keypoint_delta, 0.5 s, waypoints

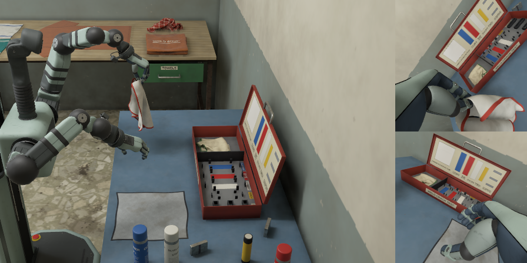R -199 918 1371, -3 89 45, 100 0 7, 52, tips 12 7 105, 18 72 105, 3 72 106, -11 72 102. L -203 797 1703, 1 100 -1, -100 1 -8, 0, tips 12 -32 105, 17 -43 106, 3 -41 105, -11 -39 102. Base. Camera 1132, 1 52 86, 100 -3 0

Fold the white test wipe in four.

R502539526491456559500457560t500500500i500500500m500500500r500500500 L500500500t503475488i499516493m501507496r500500500 B500500500
